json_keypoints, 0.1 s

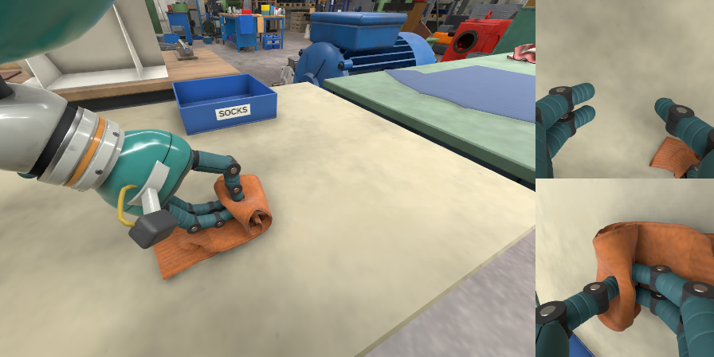R 366 -78 38, 5 -66 -75, -6 75 -66, 4, tips 0 -11 143, 12 11 145, -12 12 145. L 458 165 101, 0 0 -100, 44 -90 0, 54, tips 0 36 145, 12 -35 147, -12 -35 147. Base. Head -28 42. Camera 182 -39 243, 66 -35 -67, -47 -88 0
{"right": {"points": [360.4, 1.0, 128.1, 366.6, -86.8, 45.6, 365.2, -68.4, 29.6], "thumb": [0.0, -10.5, 143.1], "index": [11.5, 10.7, 144.8], "middle": [-11.5, 11.5, 145.1]}, "left": {"points": [458.5, 164.7, 220.5, 474.7, 131.7, 100.4, 441.8, 198.5, 100.6], "thumb": [0.0, 36.4, 145.3], "index": [11.5, -35.0, 146.6], "middle": [-11.5, -35.2, 146.7]}, "base": [0.0, 0.0, 0.000], "head": [-0.488, 0.734]}

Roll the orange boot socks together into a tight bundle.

{"right": {"points": [360.4, -2.0, 134.8, 366.5, -87.2, 48.6, 364.3, -58.6, 27.6], "thumb": [0.0, -19.1, 145.6], "index": [11.5, 17.9, 146.4], "middle": [-11.5, 18.1, 146.6]}, "left": {"points": [458.7, 164.8, 220.2, 474.9, 131.8, 100.1, 442.0, 198.6, 100.4], "thumb": [0.0, 36.6, 145.2], "index": [11.5, -34.7, 146.6], "middle": [-11.5, -34.9, 146.6]}, "base": [0.1, 0.0, 0.000]}
